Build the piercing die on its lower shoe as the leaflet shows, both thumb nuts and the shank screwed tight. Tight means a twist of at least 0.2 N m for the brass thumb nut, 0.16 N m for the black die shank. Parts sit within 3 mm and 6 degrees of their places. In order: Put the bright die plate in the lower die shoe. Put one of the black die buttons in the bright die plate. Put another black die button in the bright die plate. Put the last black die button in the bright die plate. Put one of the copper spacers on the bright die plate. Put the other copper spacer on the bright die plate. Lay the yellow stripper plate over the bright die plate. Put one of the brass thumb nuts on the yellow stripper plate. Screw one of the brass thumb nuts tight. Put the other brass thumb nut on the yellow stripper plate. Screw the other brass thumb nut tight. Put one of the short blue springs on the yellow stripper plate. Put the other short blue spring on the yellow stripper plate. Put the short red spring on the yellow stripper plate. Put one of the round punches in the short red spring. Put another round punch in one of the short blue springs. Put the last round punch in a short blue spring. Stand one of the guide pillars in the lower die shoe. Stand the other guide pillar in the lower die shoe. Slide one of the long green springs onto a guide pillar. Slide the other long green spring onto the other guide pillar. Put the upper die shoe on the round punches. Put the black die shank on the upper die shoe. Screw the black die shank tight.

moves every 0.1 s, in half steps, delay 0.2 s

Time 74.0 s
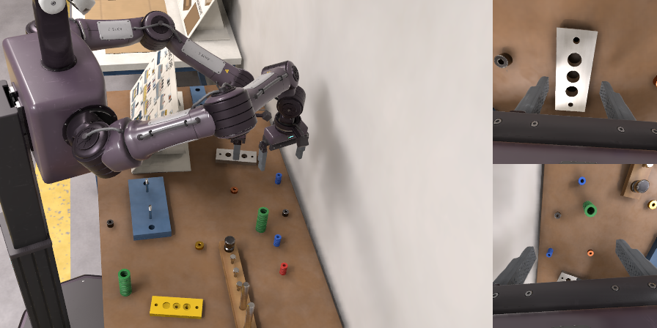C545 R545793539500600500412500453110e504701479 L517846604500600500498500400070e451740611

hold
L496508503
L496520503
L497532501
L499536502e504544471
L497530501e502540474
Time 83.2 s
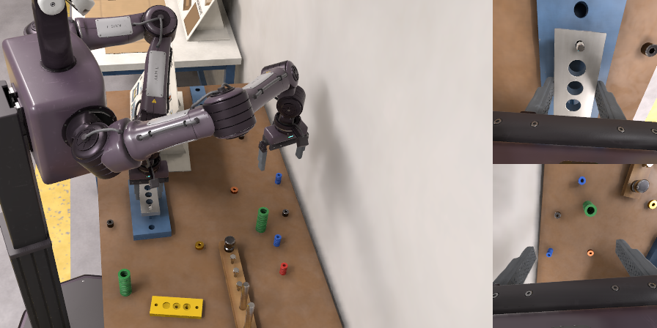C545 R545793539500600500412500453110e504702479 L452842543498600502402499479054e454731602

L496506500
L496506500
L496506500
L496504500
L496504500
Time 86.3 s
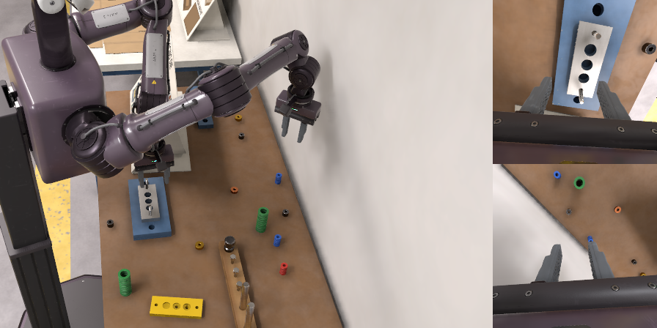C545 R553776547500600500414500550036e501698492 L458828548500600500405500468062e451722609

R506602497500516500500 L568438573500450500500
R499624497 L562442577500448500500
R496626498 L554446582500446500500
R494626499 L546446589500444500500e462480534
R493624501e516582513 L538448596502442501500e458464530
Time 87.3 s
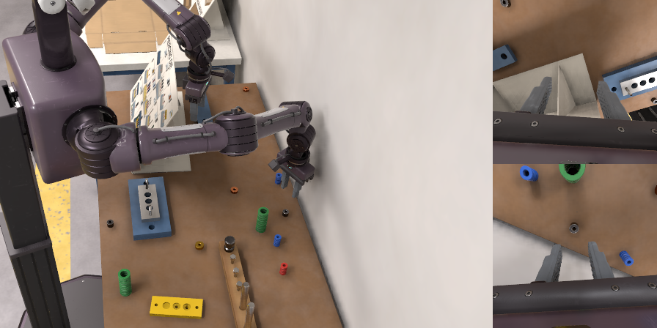C545 R557833546499600500432500573036e509730496 L485797596500600500481500402062e426705633

R496522498 L474462606502446501500e450488523
R498510499 L468464601502448501500e451482515
R495510497 L468468592500454500500e454490515
R496512495 L472476571500464500500
R497512496 L478484547502476501500
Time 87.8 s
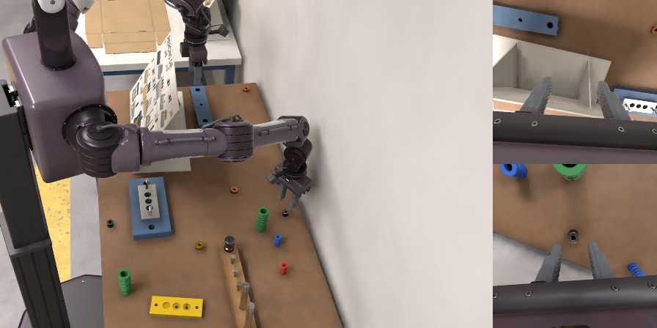C545 R557843546499600500432500573036e508739499 L479786625500600500533500405062e410699640

R499512497 L487492520502488501500
R497512496 L496498503
hold
hold
hold
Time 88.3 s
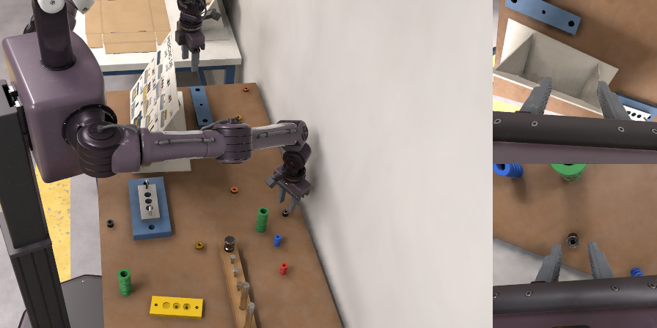C545 R557847546499600500432500573036e507742500 L476784634500600500547500412062e403699642

hold
hold
hold
L499498497
L500498496
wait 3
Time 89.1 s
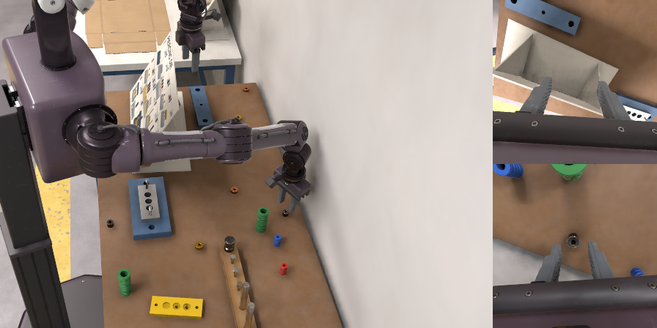C545 R557847546500600500432500573036e507742500 L476784634500600500547500412062e403699642

R496506495500504500500
R497516494500510500500
R498524495501512498500
R498528495501510498500
R497522496500506500500
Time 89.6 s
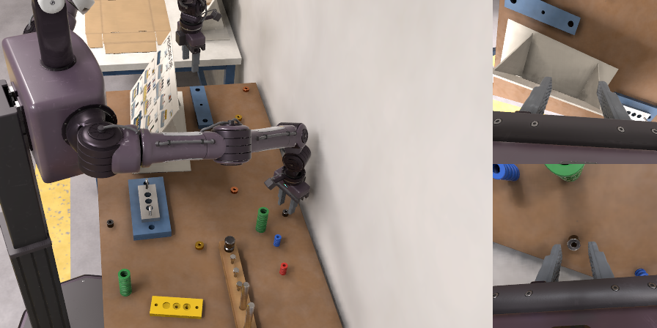C545 R557850546500600500436500577036e507745501 L476784634500600500547500412062e403699642

R495514497
hold
R496500495
hold
hold
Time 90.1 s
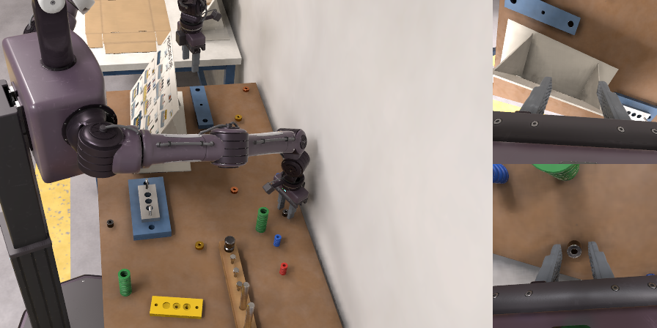C545 R557854546500600500438500579036e506748503 L476784634500600500547500412062e403699642

R496498495500500500464
hold
hold
R496498498
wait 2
R496498495
hold
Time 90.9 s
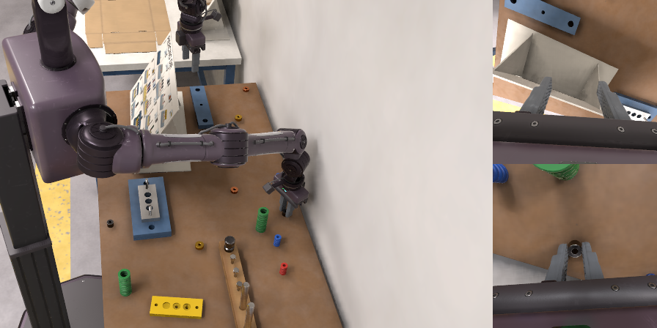C545 R557854546500600500438500579019e505748503 L476784634500600500547500412062e403699642

hold
R496490495
R496482495
R497480496
R496480498
R495480497
R496478495
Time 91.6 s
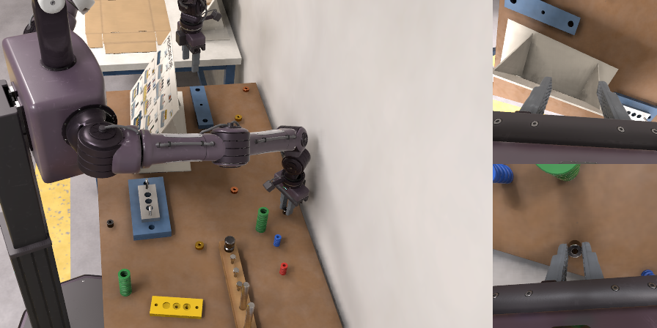C545 R557851546500600500438500579019e507745501 L476784634500600500547500412062e403699642

R497468496
R497452496
R496424495
R496394495e505436482
R496380498e505430487
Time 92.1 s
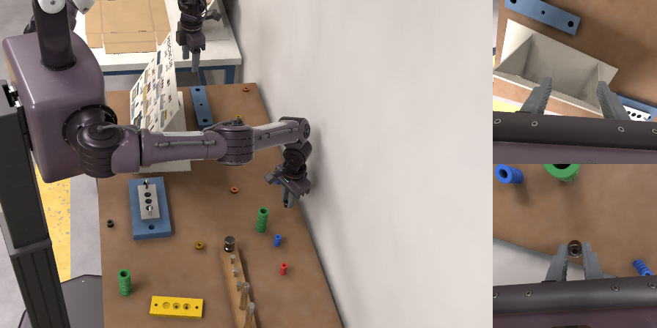C545 R557839546500600500438500579019e509737496 L476784634500600500547500412062e403699642

R496376498e497434492
R496376498e493440501
R496376495e488438505
R496376498e481430515
R496376498e474424525
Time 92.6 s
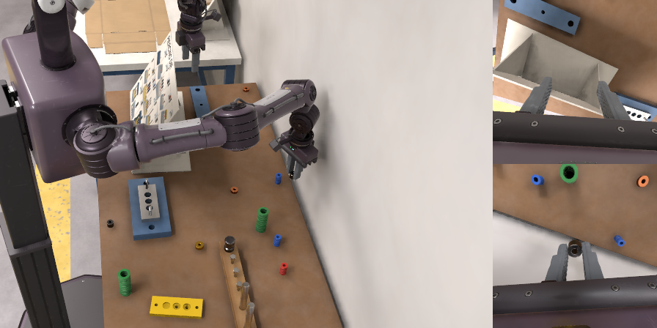C545 R557808546500600500439500579019e509721491 L476784634500600500547500412062e403699642

R496376498e466422532
R490386497498498499500 L496498498
R453442500498488499500
R411508501499474502500
R397544499502468501500
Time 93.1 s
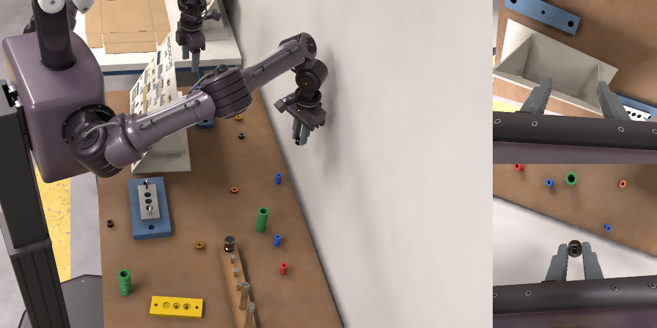C545 R553776546501600499435501576019e501699491 L476784634500600500547500412062e403699642

R394556499502468501500
R394562501500470500500e508514472
R394562504500470500500
R395562507501468503500
R396564505501468503500
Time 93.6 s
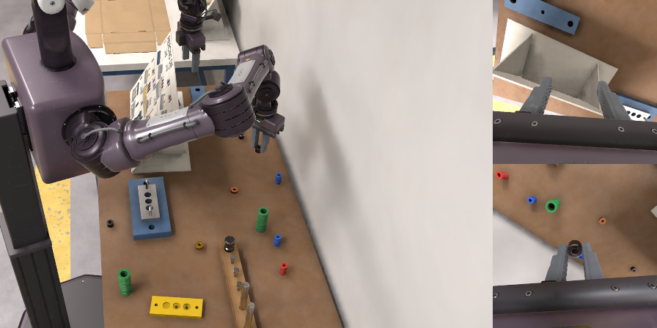C545 R524792547501600499416501554019e503701478 L476784634500600500547500412062e403699642

R397564503500470500500e510520516
R397564503500470500500e509520527
R398564501502470501500e508526536
R397566503502470501500e508530545
R397566503500470500500e506532557
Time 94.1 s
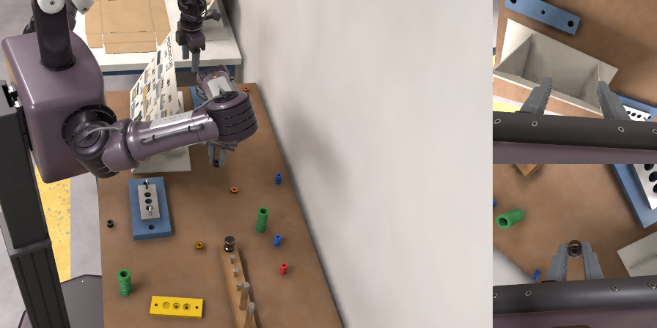C545 R498808548501600499404501529019e506706481 L476784634500600500547500412062e403699642

R400566502500470500500e502538566
R400566502500470500500e499542572
R400566502502470501500e491546579
R402564501502472501500
R407560501500472500500
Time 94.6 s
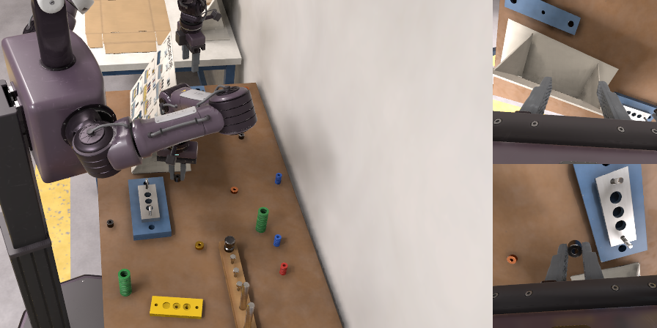C545 R468829549501600500400501497019e506718502 L476784634500600500547500412062e403699642

R427548503500478500500
R450532501500486500500
R472516497502492501500
hold
hold
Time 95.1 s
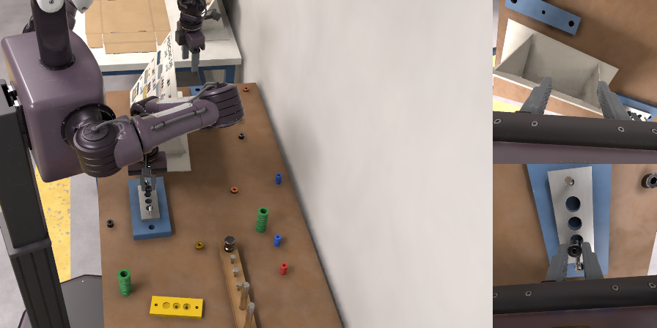C545 R450841550501600500402501479019e500729517 L476784634500600500547500412062e403699642

hold
hold
hold
hold
hold
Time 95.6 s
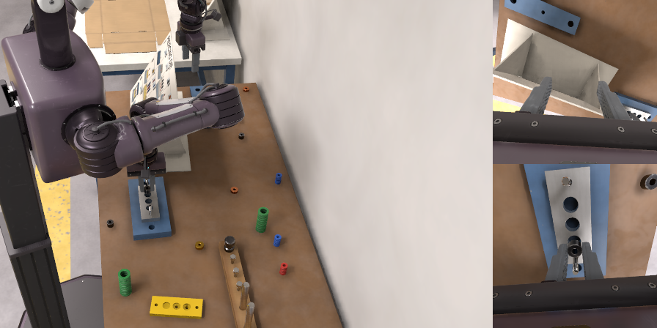C545 R450841550500600500402500479019e500729517 L476784634500600500547500412062e403699642

R502500496
hold
R501500498
hold
hold
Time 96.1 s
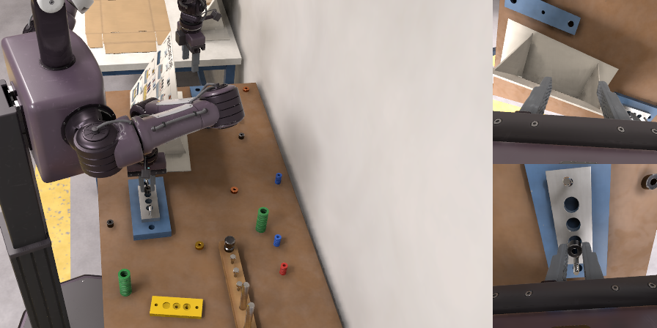C545 R451841550500600500402500479019e501729516 L476784634500600500547500412062e403699642

hold
R499504497
R497508496
R498510495
R500508496
R499506497
